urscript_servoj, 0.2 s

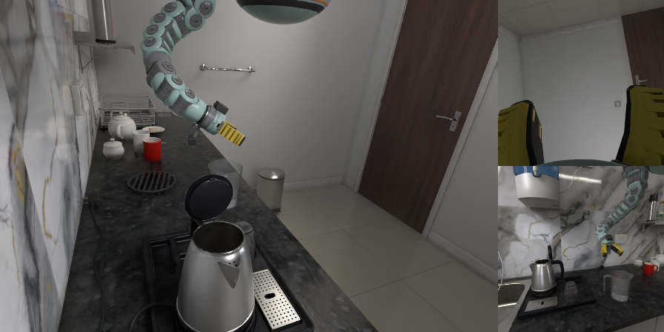R joints -107 -9 27 19 -52 23 62, 188 154 275, -85 6 -53, -7 -100 0, 66. Torso joints 1037. Camera 496 925 530, -39 -83 -39, -92 39 8
servoj([-1.8677, -0.1559, 0.4781, 0.3250, -0.9081, 0.3972, 1.0784])
rq_move(62)
set_torso([1.037])

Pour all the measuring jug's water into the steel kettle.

servoj([-1.9395, -0.1501, 0.4928, 0.3230, -0.9853, 0.3938, 1.0351])
rq_move(65)
